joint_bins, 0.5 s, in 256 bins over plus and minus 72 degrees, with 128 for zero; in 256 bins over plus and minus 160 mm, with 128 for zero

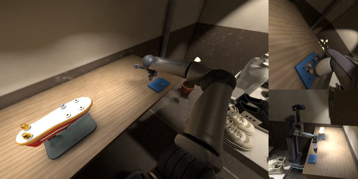R joints 148 66 23 92 72 76 -91, 492 -470 78, 0 0 -100, 35 -94 0, 5, tips 12 26 104, 13 51 106, 5 38 53, -8 36 47. Torso joints 653. Base. Head -36 44. Camera 117 -51 510, 58 -42 -70, -59 -81 0

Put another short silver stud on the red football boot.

134 119 140 149 139 129 120 0 128 128 128 128 128 128 128 128 128 128 128 128 128 128 128 128 128 128
